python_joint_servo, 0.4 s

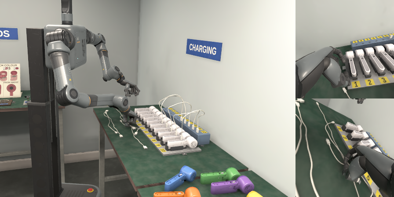R joints 12 26 -59 96 24 -44 0, 423 23 -1, 0 0 -100, 51 86 0, 0, tips 18 46 106, 25 58 108, 6 44 64, -13 42 57. L joints 16 88 -76 131 -16 -51 148, 421 256 139, 24 -35 -91, -81 -58 1, 16, tips 17 -24 108, 26 -68 109, 6 -44 75, -13 -40 67. Torso joints 794. Base. Camera 600 -1619 627, -4 97 -25, 100 5 5
right.servo_j([0.214, 0.451, -1.027, 1.684, 0.416, -0.761, -0.003])
right.gripper.move(0.000)
right.move_thumb(0.018, 0.046, 0.106)
right.move_index(0.025, 0.058, 0.108)
right.move_middle(0.006, 0.044, 0.064)
right.move_ring(-0.013, 0.042, 0.057)
left.servo_j([0.288, 1.535, -1.322, 2.282, -0.282, -0.885, 2.582])
left.gripper.move(0.016)
left.move_thumb(0.017, -0.024, 0.108)
left.move_index(0.026, -0.068, 0.109)
left.move_middle(0.006, -0.044, 0.075)
left.move_ring(-0.013, -0.040, 0.067)
torso.move(0.794)
base.move(0.000, 0.000, 0.000)

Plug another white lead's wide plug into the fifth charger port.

right.servo_j([0.261, 0.525, -1.014, 1.788, 0.541, -0.835, -0.044])
right.move_thumb(0.021, 0.058, 0.098)
right.move_index(0.024, 0.045, 0.100)
right.move_middle(0.006, 0.045, 0.064)
left.move_index(0.026, -0.068, 0.108)
left.move_middle(0.006, -0.043, 0.074)
left.move_ring(-0.013, -0.041, 0.066)
